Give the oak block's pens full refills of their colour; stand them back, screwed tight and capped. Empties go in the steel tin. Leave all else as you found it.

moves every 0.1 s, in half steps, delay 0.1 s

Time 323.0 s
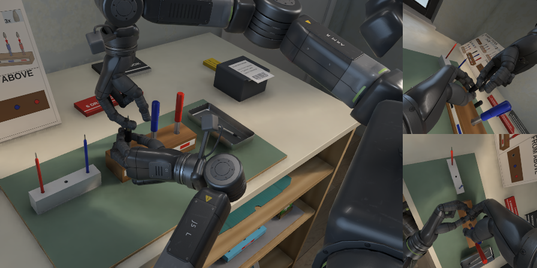C536 R481608402562577483425564519021t515530625i524562625m507570627r490540566l479539559e542563434 L477620401453521586588500548009t515464625i523440626m506440626r490457556l478459551e494644308

R500486498501562498500m501491497 Lt501483493i498512496m500507497
R500484500501560498500m501494498
R499480502501554498500i499512501
R499478502502542500500i499508500m500497499
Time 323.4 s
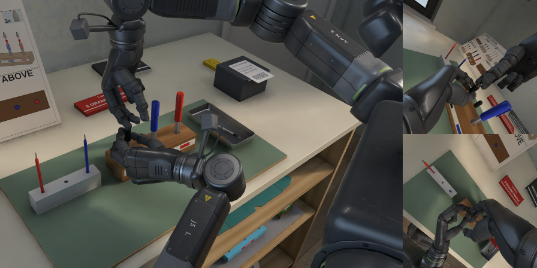C536 R481605400551576460440565546024t515530625i525574627m508563625r490540566l479539559e545560436 L477620402454521586588500548009t515464624i523441626m506440626r490457556l478459551e494644309

R498482500500528502500i498503500
Ri498499499
R499496502502506500500i498496499m500501500
Ri498494499m500502501
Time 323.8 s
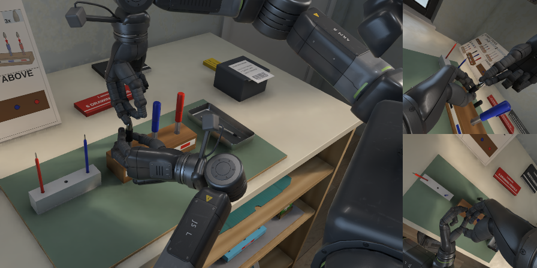C536 R481603400544576453447565555023t515530625i524576627m508560624r490540566l479539559e546559437 L477620401453521586588500548009t515466624i523442626m506441625r490457556l478459551e494644309

Ri499493499m499503501
Ri499492499
Ri499493499
Ri499494499
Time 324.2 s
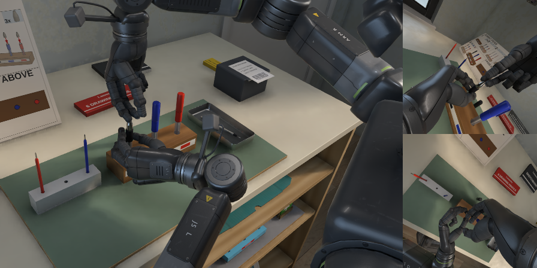C536 R480603400544576453448565556020t515530625i523567626m507563625r490540566l479539559e546558437 L478620401453521586588500548009t515466624i523442626m506441625r490457556l478459551e494644308

R500490498502498501500t500498500i500498499m500503500 Lt500490497i500505498m500503499
R498476499504494507500 Lt500501500i500501500m500501500
R494470501511482520500 Li500499500m500499500
R491478506522466538500i501501500 Lt500502500i499498500m500498500
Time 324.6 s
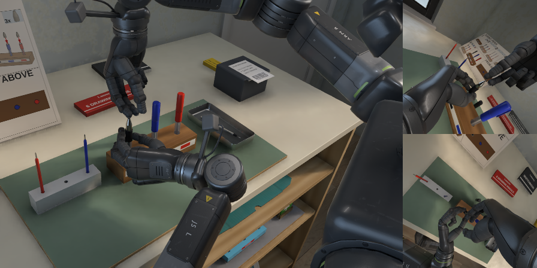C536 R480600401543579456444562555022t515528625i523565625m507566625r490540566l479539559e546557437 L477620401453521586588500548011t515467625i523441626m506441626r490457556l478459551e494644308

R488486509530452552500e545484530 Lt500501500i499498500m500497500
R488490511533444558500e555490538 Lt500502500i500497500m500497500
R487494516531440556500e556506544 Lt500506500i500493500m500494500r500502504l500500502
R489502523525434551500e562528548 Lt500505500i501494500l500501503
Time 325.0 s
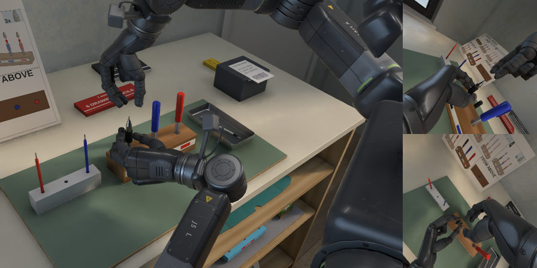C536 R476598404521597486411525538023t515528625i524565625m507566625r490540566l479539559e554554442 L477620401453521586588500548016t515469625i523438626m506438626r490457556l478459551e494644308

R488510534516426539500e560548551 Lr500502507l501502506
R489520546505420521500e543558541 Lr500500504l500501504
R488532552500418508500 L504496493r500500504l500500503
R487544555499416502500 L511494477l500500502
